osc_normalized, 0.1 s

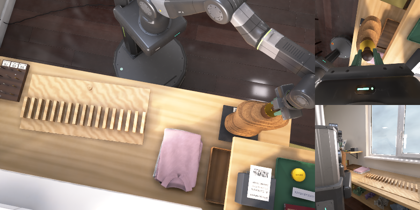R 731 36 471, 0 1 -100, 88 -47 -1, 32. Base. Camera 623 -439 1478, -16 14 -98, 62 78 1

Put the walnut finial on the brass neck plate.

[0.000, -0.001, -0.011, 0.000, 0.000, 0.000, 1.00, 0.000, 0.000, 0.000]
